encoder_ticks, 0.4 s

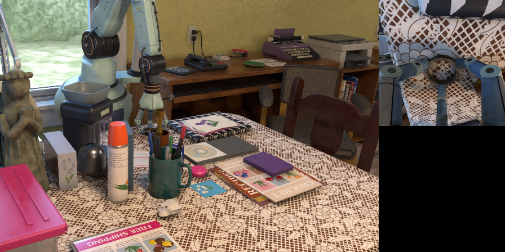R joints -9 19 136 -6 14 41, 294 54 15, -1 0 -100, 90 -44 -1, 52, tips 0 -34 146, 30 17 146, -30 17 146. Torso joints 160. Camera 1577 -684 581, -76 55 -35, 56 82 6
1943,2262,3600,1974,2210,2518,52,0,-34,146,30,17,146,-30,17,146,160

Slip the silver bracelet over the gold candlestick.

1938,2170,3605,1976,2281,2523,37,0,-18,141,9,5,138,-9,5,138,160
